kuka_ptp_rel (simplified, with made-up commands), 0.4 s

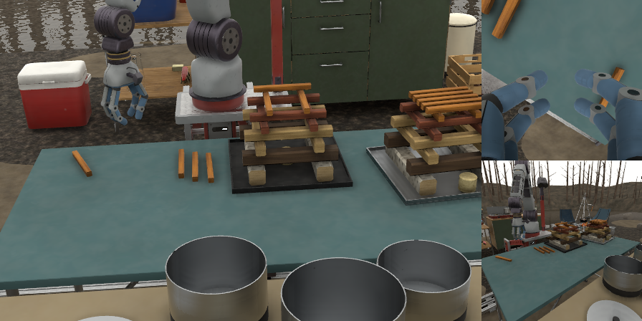R joints 41 10 133 1 37 8, 579 -242 140, 0 1 -100, 64 -77 -1, 28, tips 18 -22 146, 18 22 146, -18 22 146, -18 -22 147. Torso joints 357. Base. Camera 2272 8 820, -90 2 -44, 5 100 -4

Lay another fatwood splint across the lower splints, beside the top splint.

PTP_REL {A1 8.33, A2 10.66, A3 -7.76, A4 0.02, A5 -3.03, A6 1.96}
